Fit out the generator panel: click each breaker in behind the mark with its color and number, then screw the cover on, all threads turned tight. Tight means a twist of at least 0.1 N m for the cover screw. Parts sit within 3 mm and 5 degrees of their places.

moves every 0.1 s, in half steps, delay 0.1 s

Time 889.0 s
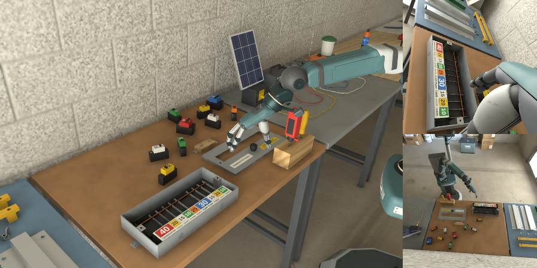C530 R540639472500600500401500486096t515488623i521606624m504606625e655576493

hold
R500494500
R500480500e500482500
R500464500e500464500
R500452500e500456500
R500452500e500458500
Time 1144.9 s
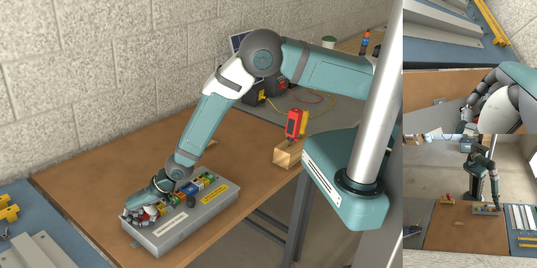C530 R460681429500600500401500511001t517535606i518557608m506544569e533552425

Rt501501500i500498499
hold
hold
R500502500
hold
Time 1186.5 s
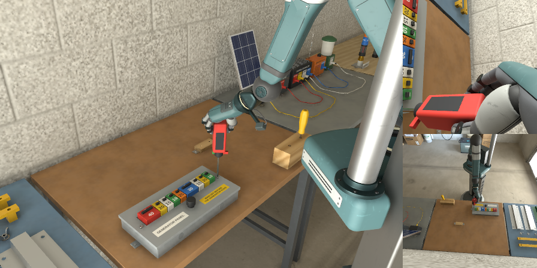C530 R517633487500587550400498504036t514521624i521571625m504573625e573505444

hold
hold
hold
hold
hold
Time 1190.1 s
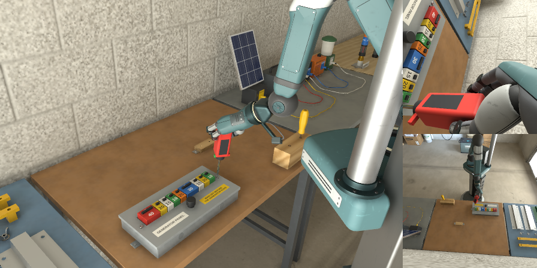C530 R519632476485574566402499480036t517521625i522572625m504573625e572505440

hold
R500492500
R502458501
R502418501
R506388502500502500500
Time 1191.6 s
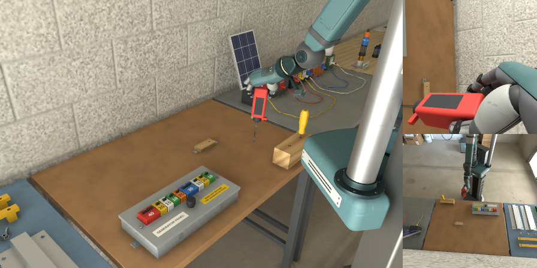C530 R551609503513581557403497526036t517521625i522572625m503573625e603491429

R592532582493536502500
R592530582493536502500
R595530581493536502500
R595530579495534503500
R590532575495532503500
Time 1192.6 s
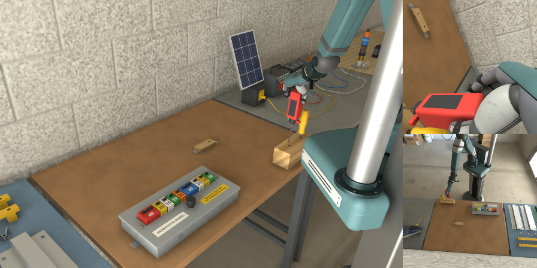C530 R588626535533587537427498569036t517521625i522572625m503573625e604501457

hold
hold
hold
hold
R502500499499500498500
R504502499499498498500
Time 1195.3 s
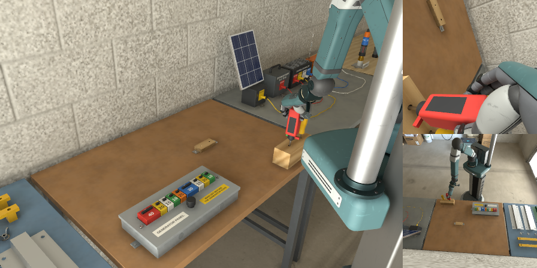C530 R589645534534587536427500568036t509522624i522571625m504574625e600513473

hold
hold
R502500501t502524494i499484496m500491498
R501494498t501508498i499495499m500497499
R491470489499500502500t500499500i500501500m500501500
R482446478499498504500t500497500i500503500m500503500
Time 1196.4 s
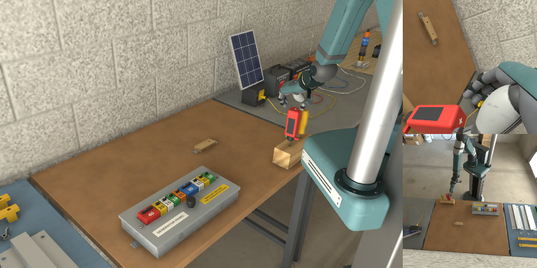C530 R584631529530588537426498567046t510516624i522576626m504579626e602501457

R510450467t503489500
R506472481t502496500
hold
hold
hold
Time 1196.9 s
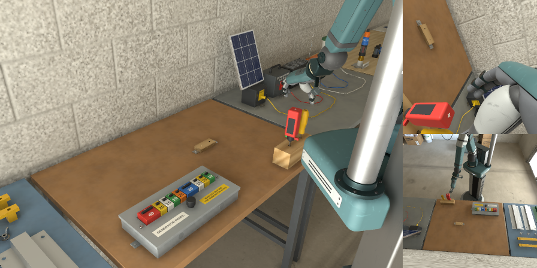C530 R586619521530588537426498567080t514499624i521594626m504594626e606494444

hold
R502500501
R501502502
hold
hold
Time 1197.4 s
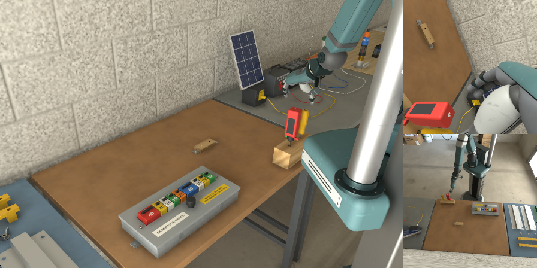C530 R586619522530588536426498567080t515499624i521594626m504594626e606495445

hold
hold
hold
hold
hold
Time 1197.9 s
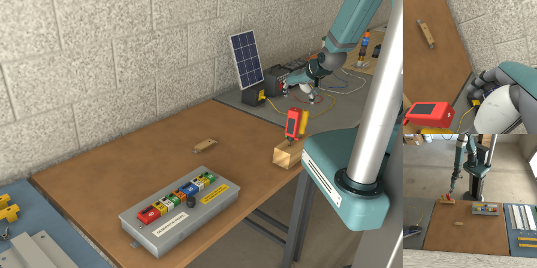C530 R586619522530588536426498567080t515499624i521594626m504594626e606495445

hold
hold
hold
hold
hold
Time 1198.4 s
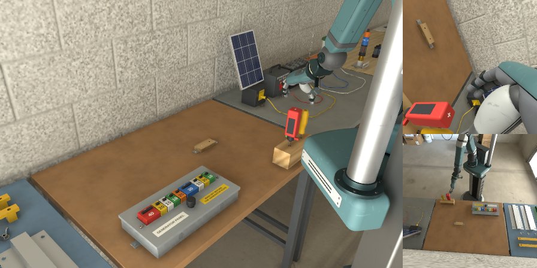C530 R586619522530588536426498567080t515499624i521594626m504594626e606495445

done
